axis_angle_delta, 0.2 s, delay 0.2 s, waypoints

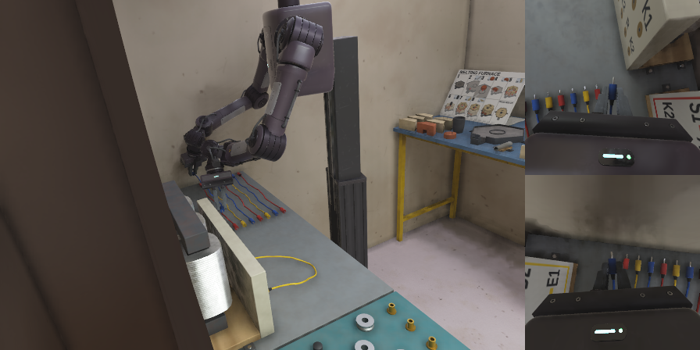R 511 -304 911, 25 -43 -87, -87 -50 0, 13. L 384 114 920, -2 50 -87, 100 6 1, 13. Base. Camera 313 1245 1485, -7 -92 -38, -98 13 -12

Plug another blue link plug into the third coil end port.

right position: -4.2 5.1 4.1; rotation: -0.08 0.02 1.00 5.5; gripper: 0.0
left position: -1.1 1.9 3.4; rotation: 0.03 0.02 -1.00 17.1; gripper: 0.0
base: 0.0 0.0 0.0
